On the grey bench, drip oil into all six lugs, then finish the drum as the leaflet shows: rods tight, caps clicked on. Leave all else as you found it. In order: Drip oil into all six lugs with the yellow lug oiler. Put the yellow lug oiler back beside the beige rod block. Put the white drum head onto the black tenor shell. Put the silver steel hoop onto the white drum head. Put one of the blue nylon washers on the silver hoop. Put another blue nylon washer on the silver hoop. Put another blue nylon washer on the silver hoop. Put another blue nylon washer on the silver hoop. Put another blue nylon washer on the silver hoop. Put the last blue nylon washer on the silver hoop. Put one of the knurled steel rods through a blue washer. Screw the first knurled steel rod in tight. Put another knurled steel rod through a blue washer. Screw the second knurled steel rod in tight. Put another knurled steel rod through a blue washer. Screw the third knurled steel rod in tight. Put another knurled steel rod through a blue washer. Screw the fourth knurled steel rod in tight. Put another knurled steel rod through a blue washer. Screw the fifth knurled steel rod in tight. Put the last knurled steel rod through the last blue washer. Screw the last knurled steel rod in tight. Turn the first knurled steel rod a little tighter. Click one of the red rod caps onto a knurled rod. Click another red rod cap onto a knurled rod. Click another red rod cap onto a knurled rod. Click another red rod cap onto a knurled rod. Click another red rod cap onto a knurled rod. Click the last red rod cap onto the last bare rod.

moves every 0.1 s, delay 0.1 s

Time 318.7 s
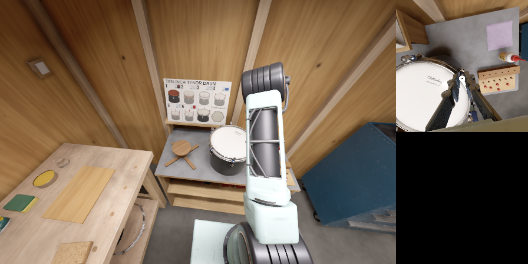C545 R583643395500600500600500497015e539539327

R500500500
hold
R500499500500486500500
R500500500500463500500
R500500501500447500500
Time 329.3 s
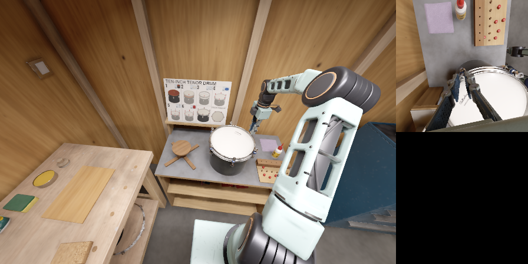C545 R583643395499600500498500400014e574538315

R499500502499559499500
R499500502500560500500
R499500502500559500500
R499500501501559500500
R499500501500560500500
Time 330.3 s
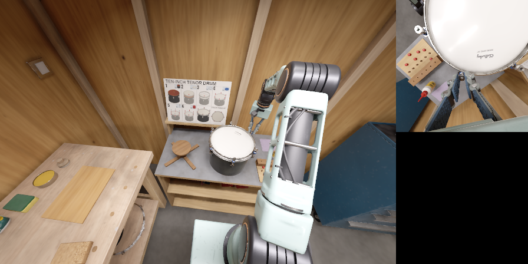C545 R583643395499600500415499552015e557535320

R499500501501560500500
R499500501500559499500
R499500501500559499500
R499500501500560500500e488502504
R500500501501560500500
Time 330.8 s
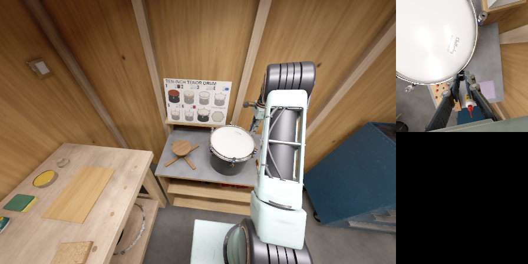C545 R583643395500600500507500600015e549536323

R501500501501560500500
R501500500500560499500
R500501500500559499500
R500501500500555500500
R500501500500534500500
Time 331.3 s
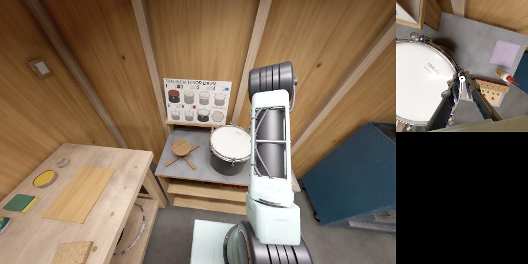C546 R583643395500600500596500527015e542539326

R500501500500513500500
hold
hold
R500500500499500500516
hold
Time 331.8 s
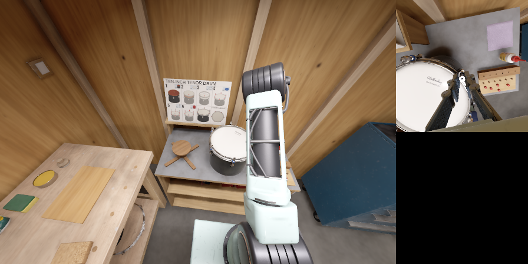C546 R583643395500600501600500497015e540539327

R500500500500500500500
R500500500
R500498500
R500491500
R500483500500497500492
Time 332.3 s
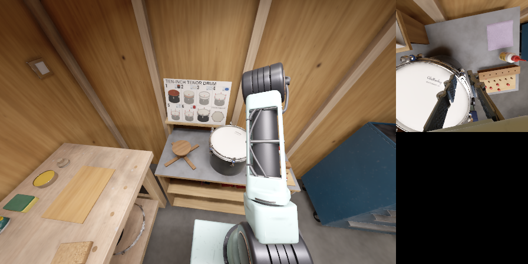C546 R583644395500600500600500497031e540540327

R500480499500480500500
R500482499500462500500
R500485497500451500500
R499488494500446500500
R499490491500443500500
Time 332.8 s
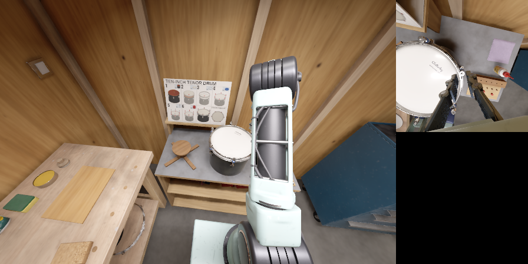C546 R583634394500600500590500543023e542534322

R499493489500443500500
R499496488499443500500
R498499486499444500500
R498500487500444501500
R499500486500443501500
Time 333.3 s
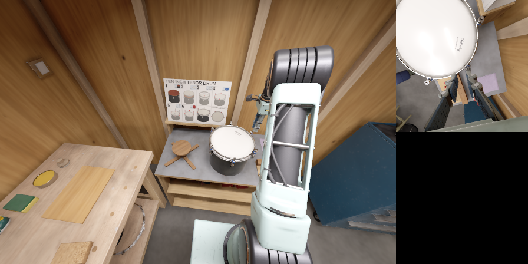C546 R582631388500600500507500600023e548527315

R499501486499444500500
R498502487499444500500
R498501487500444500500
R499501486500444500500
R498500486500445500500
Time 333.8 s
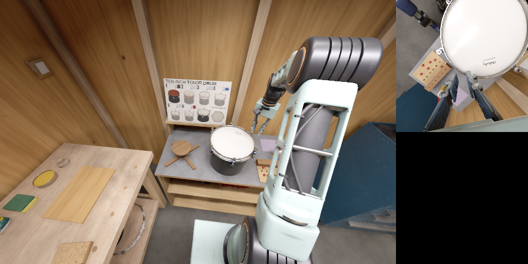C546 R581632381500600501416500554023e554522307

R498501487499444501500
R498501487499443501500
R499501487500443500500
R499501486500444500500
R498501486500444500500
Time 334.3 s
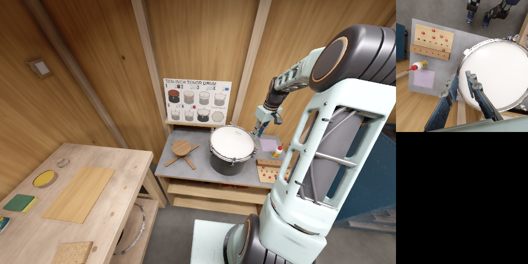C546 R580632373500600500411500453023e560519300

R498501487500444500500
R498501487500443500500
R499501486499443500500
R499501486499444500500
R499501487500444500500
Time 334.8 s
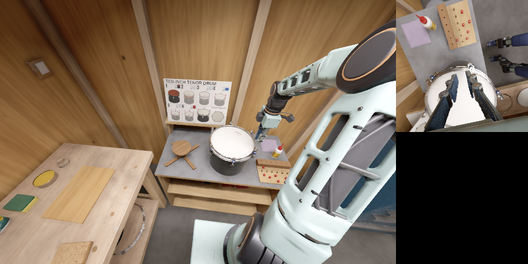C546 R580633367500600501487501401023e565516293

R498501487500445500500
R499501488500453500500
R499501492500464501500
R499501495499479501500
R500500498499493500500
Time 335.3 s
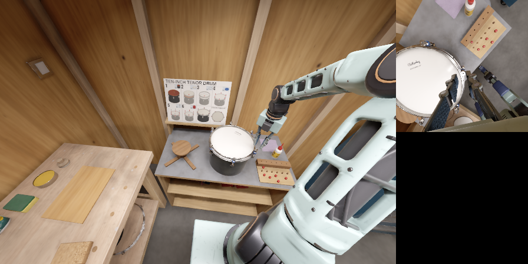C546 R579633360501600501573500432023e570515287

hold
hold
R500508500
R500515500
R500518500
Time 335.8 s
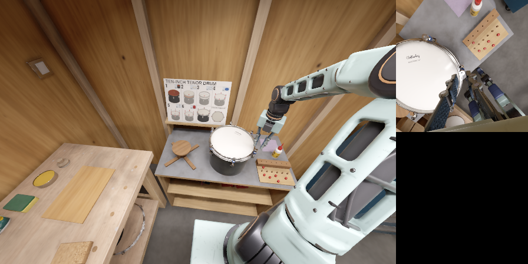C545 R579634359500600500581500441023e571516287

R500516500
R500514500
R500512500501500500485
R500507500
R500502500500500500500
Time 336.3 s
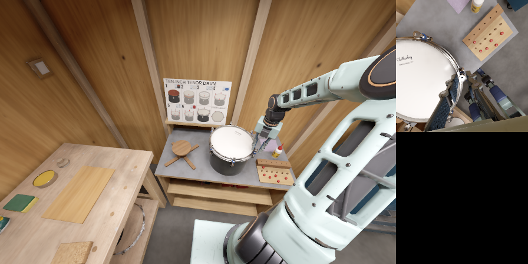C546 R579643359500600500581500441022e573519291

hold
R500500500500504500500
R500500500500524500500
R500500500500546500500
R500500500500557500500
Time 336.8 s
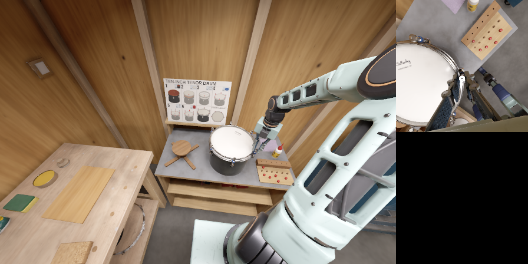C545 R579643359500600500571500430015e572518291

R500500500500559500500
R499500501500559500500
R499500501500559500500
R499500501500559500500
R500500501499558500500
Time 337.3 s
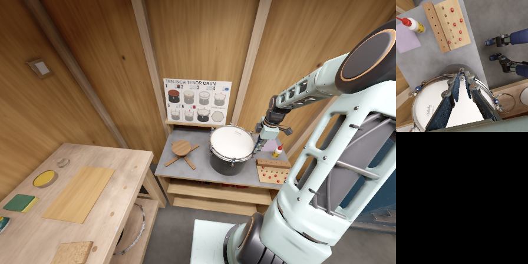C545 R579643359500600501470500405015e564516294

R500500501499559500500
R500500501500558500500
R500500501500558499500
R500500501500559499500
R500500501500559500500
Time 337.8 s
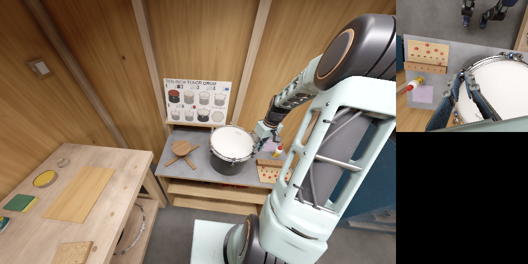C545 R579643359499600500404499472015e556516298

R500500501500559500500
R500500501500559500500
R500501500500560500500
R500501500500559499500
R500501500500558499500
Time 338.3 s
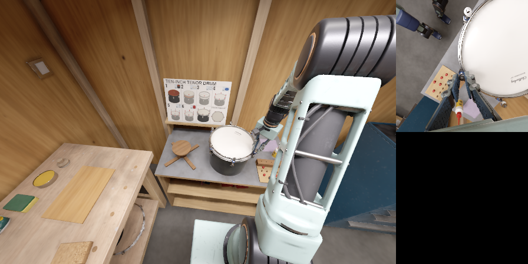C545 R579643359499600500440499580015e549516301

R499500500500560500500e489502505
R500500501500559500500
R500500501500559500500
R500500501500559500500
R501501501500559499500
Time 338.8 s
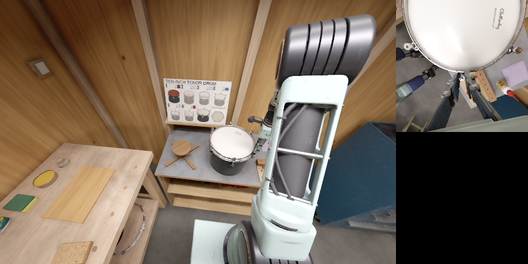C545 R579644359499600500534500594015e541517304

R501501500500560499500
R501500500500559499500
R501500500500556500500
R500500500500534500500
R500500500500512499500
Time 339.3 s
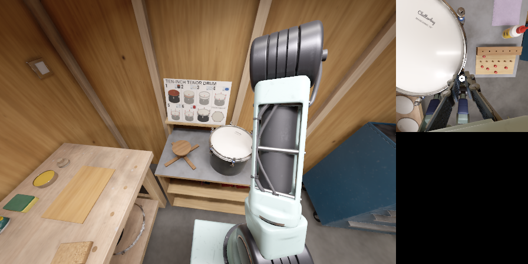C546 R579644359499600500600501504015e533520308

hold
R500500500500501500500
hold
R500500500500500500516
hold
hold
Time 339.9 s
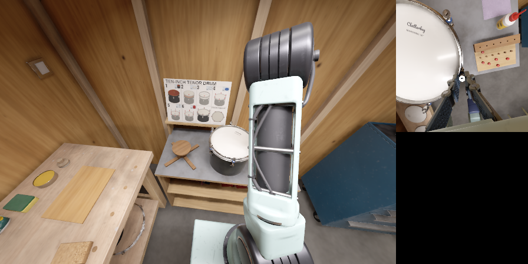C546 R579644359500600500600500493015e532521308

hold
R500499500
R500492500
R501483500500497500492
R506474497500483500500
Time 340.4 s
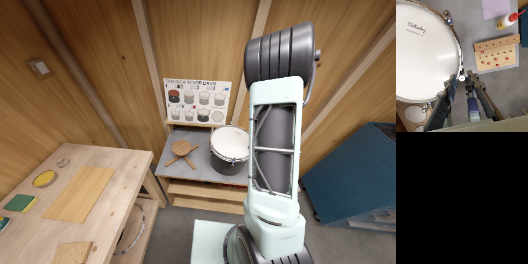C546 R579642359500600500600500493031e532520307

R514473493500468500500
R523494488500457500500
R527521487500453500500
R525539489499451500500
R520545491500450500500
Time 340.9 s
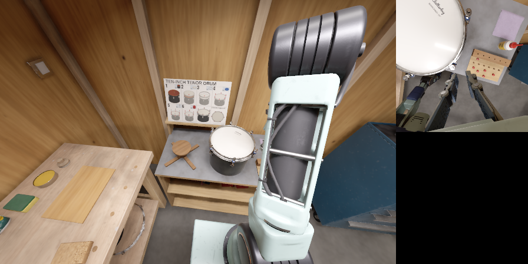C545 R588638355500600501586500551023e540516303

R517547491500449500500
R517547491500450500500
R516547492500451500500
R515548492501450500500
R514547493501450500500
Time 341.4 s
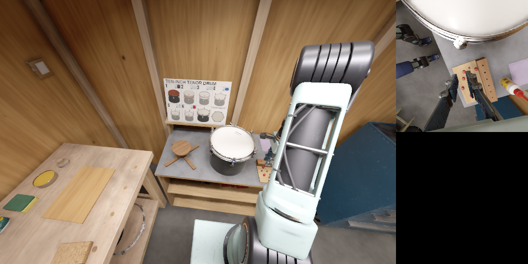C546 R597660351500600500520500598023e558526311

R513545494501453500500
R509535496501463500500
R505523497501475500500
R502510499500488500500
R500504499500496500500
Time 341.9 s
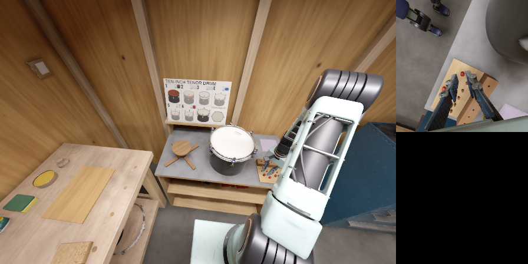C546 R603684348500600501440499580023e575538314

hold
hold
R501506500
R501514500
R501517500
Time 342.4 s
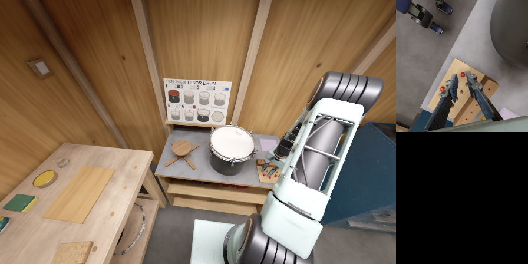C545 R603685348500600501437499578023e577539314

R500516500
R500514500
R500512500
R500507499
R500502500
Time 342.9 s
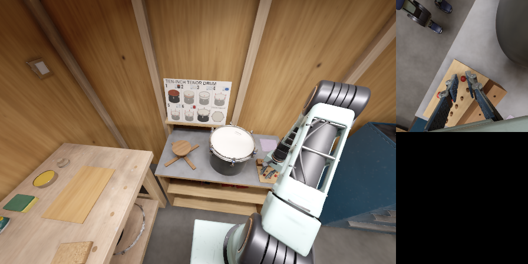C546 R604693348500600500438499578023e579546317

R500500500
R500500500500500500484
hold
hold
hold
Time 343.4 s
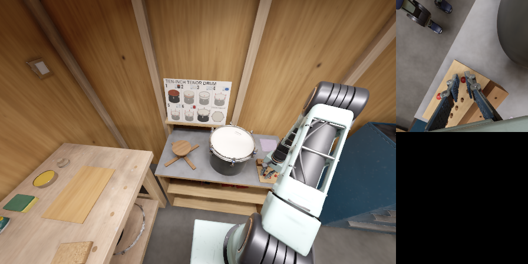C546 R604694347499600500438499578013e579546317

hold
hold
R500491500
R499479501
R498461501
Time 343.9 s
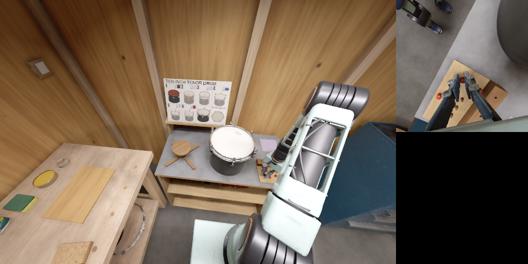C546 R604693347500600500438499578013e579545317

R495448502
R490442506
R485440509
R482439512
R481440512
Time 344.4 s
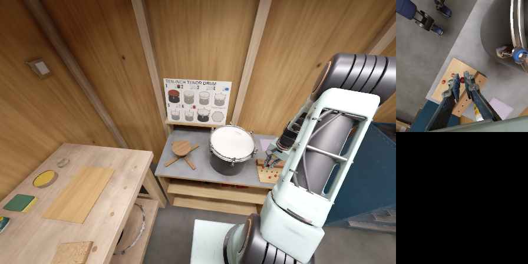C546 R600666350500600501438499578013e567527307

R481440512
R479443513
R469453520
R459468526
R452484531
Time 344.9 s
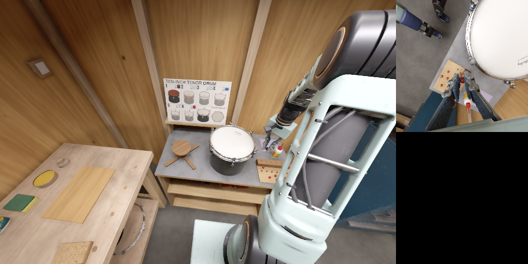C545 R587635358500600501437499578013e553514296

R447494534
R445499535500500500500
R445500535
R446500534
R445500535
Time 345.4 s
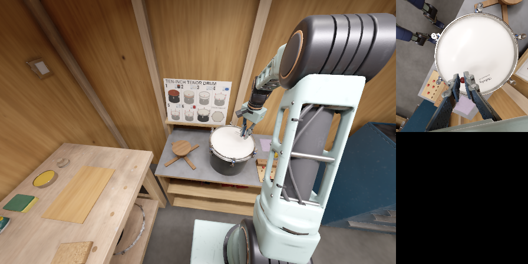C546 R562631373500600500438500578013e543516302

R445500535
R447500534
R447499533
R451501531
R465505522e489517516
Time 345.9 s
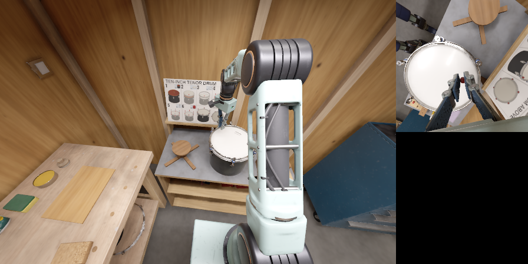C546 R533631392500600500438500578013e532525314

R481509512
R494507504
hold
R500500500
hold
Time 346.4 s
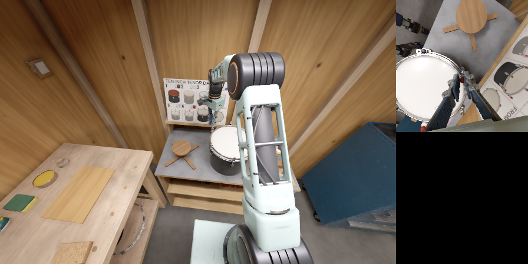C546 R520633400500600500438500578013e528531319

R500501500
R501507500
R501512500
R501514500
R500513500
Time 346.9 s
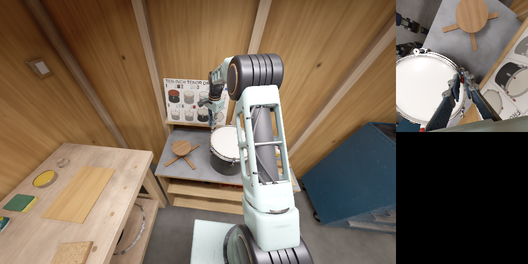C546 R520637400500600500438500578013e528531320

R500511500
R500509500
R500506500
hold
hold
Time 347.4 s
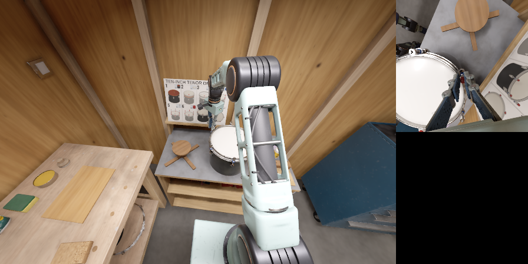C545 R520640400500600501438499578013e528533321

R500502500
R500499500
R500498500
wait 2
R500498500500500500518
hold
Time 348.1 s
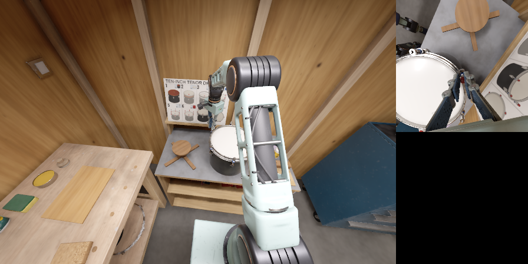C546 R520639400500600500438500578013e528533321

hold
hold
hold
hold
R500495499
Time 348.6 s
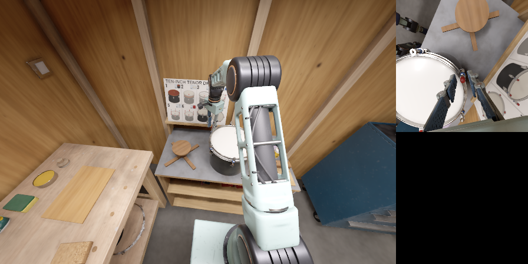C546 R520639400500600500438500578031e528533321

R500485500
R508476496500498500492
R522471490500494500500
R539480483500491500500
R552495477500489500500
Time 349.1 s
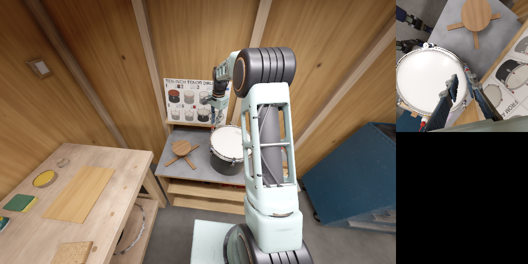C546 R526629397500600501433499574023e531528317

R558508474499489500500
R560511472499489500500
R559511472500489500500
R559511472500489500500
R560511473499489499500
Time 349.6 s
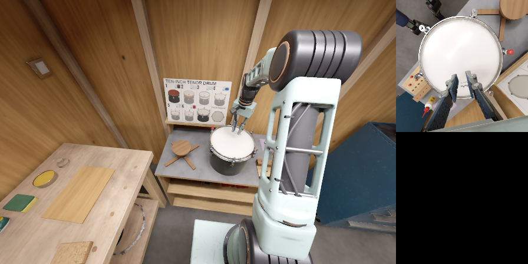C546 R558633383499600501419499559023e544520308

R560511473499488499500
R559512473500488500500
R557514474500489500500
R550526477500489499500
R538544483500489499500
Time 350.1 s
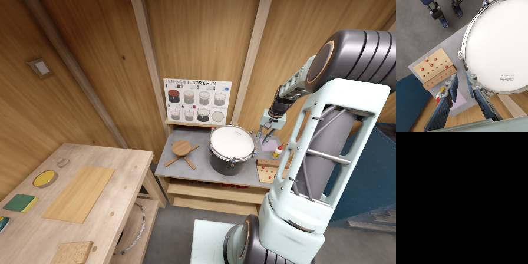C545 R589640369499600501408499540023e559520303

R528556488500489499500
R523561489499489499500
R522560490500489500500
R521559491501489500500
R517550493501490499500
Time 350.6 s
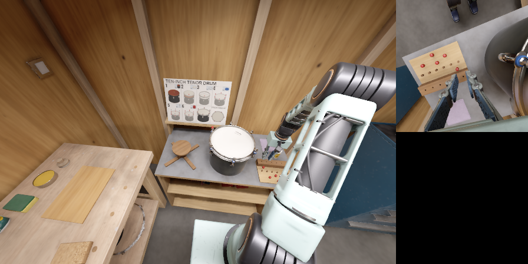C546 R604671362499600500402499520023e574534310

R509535496500493499500
R504520498
hold
hold
R499500500
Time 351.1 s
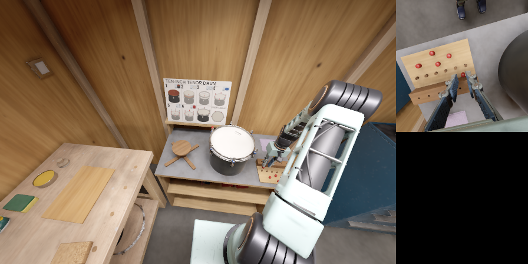C546 R608684360500600500401500512023e582545315

hold
R500500500500499500500
R500501500
R500507501
R500514502
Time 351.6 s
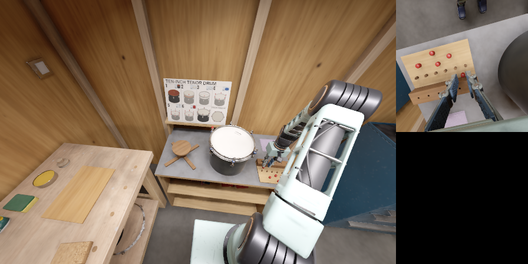C546 R608684360500600500401500511023e582544315

R501518502
R501517501
R500515500
R500512500
R500507500
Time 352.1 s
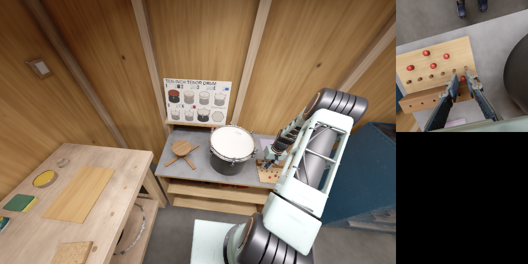C546 R608693361499600500401500511023e583551318

hold
hold
R500500500500500500484
hold
hold
hold
